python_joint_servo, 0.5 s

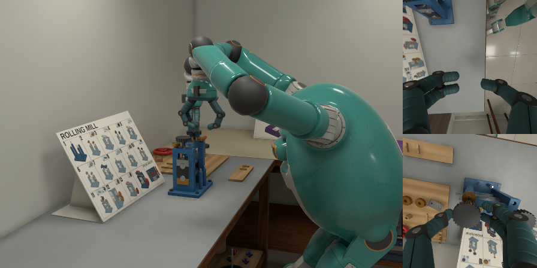R joints 144 59 -98 105 -60 82 163, 455 -88 1007, 0 -1 -100, 4 100 -1, 49, tips 0 -39 146, 12 29 147, -12 26 147. L joints 125 79 -63 113 -61 107 -132, 410 211 1076, 0 1 -100, -93 36 1, 34, tips 0 26 130, 12 -25 130, -12 -25 130. Torso joints 392. Base. Camera 313 1592 1369, 7 -97 -22, -100 -7 -1
right.servo_j([2.520, 1.030, -1.711, 1.831, -1.051, 1.435, 2.837])
right.gripper.move(0.049)
right.move_thumb(0.000, -0.039, 0.146)
right.move_index(0.012, 0.029, 0.147)
right.move_middle(-0.012, 0.026, 0.147)
left.servo_j([2.189, 1.385, -1.093, 1.981, -1.072, 1.870, -2.313])
left.gripper.move(0.034)
left.move_thumb(0.000, 0.026, 0.130)
left.move_index(0.012, -0.025, 0.130)
left.move_middle(-0.012, -0.025, 0.130)
torso.move(0.392)
base.move(0.000, 0.000, 0.000)

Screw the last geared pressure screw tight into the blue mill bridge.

right.servo_j([2.427, 1.039, -1.584, 1.837, -1.105, 1.502, 2.140])
right.gripper.move(0.050)
right.move_thumb(0.000, -0.038, 0.145)
right.move_index(0.012, 0.032, 0.147)
right.move_middle(-0.012, 0.026, 0.146)
left.servo_j([2.188, 1.387, -1.093, 1.981, -1.072, 1.870, -2.314])
